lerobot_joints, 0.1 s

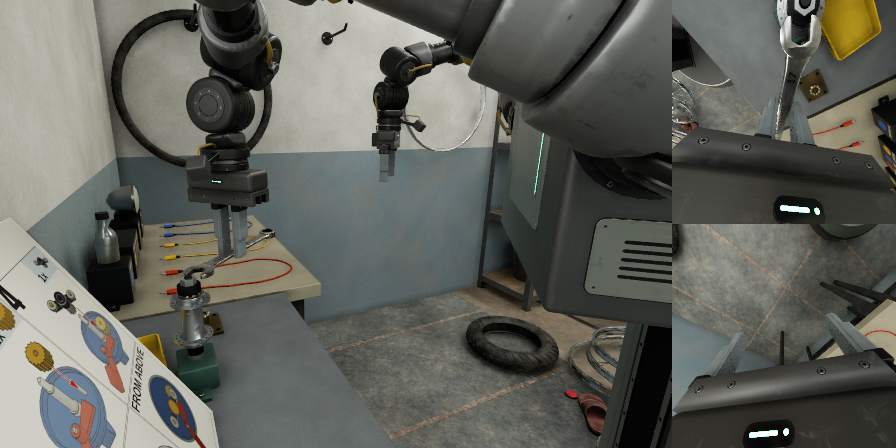R joints -19 125 14 117 -67 26 133, 396 -495 1008, 0 0 -100, 0 100 0, 110. L joints 117 6 -117 91 -65 26 81, 541 71 959, 0 0 -100, 100 -6 0, 17. Torso joints 667. Camera 231 547 1146, 28 -92 -26, -96 -29 1
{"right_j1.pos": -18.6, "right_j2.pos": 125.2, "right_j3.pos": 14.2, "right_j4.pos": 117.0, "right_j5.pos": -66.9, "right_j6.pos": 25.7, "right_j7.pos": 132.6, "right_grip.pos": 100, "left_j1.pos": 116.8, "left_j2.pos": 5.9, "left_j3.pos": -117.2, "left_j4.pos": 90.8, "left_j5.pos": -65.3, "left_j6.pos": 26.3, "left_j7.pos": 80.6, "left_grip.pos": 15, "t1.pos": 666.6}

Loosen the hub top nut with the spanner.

{"right_j1.pos": -18.6, "right_j2.pos": 125.2, "right_j3.pos": 14.2, "right_j4.pos": 117.0, "right_j5.pos": -66.9, "right_j6.pos": 25.7, "right_j7.pos": 132.6, "right_grip.pos": 100, "left_j1.pos": 117.1, "left_j2.pos": 6.6, "left_j3.pos": -117.6, "left_j4.pos": 91.7, "left_j5.pos": -64.9, "left_j6.pos": 26.2, "left_j7.pos": 79.9, "left_grip.pos": 0, "t1.pos": 666.7}
